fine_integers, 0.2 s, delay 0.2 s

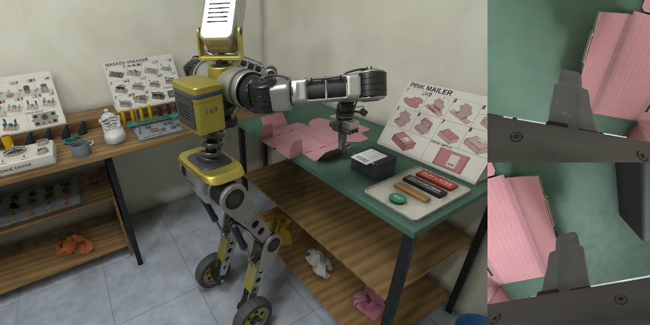R 428 -239 73, 0 -1 -100, -12 -99 1, 0. L 487 269 73, 0 1 -100, -12 -99 -1, 0. Base. Camera -533 -935 642, 49 72 -48, 81 -59 -6
42764,-23933,7278,31259,-1912,3,0,48673,26865,7302,-31282,1869,-52,0,0,0,0

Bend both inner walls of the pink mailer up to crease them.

42644,-25252,7796,31349,-1892,18,0,48872,28129,7811,-31351,1873,40,0,-6,11,3
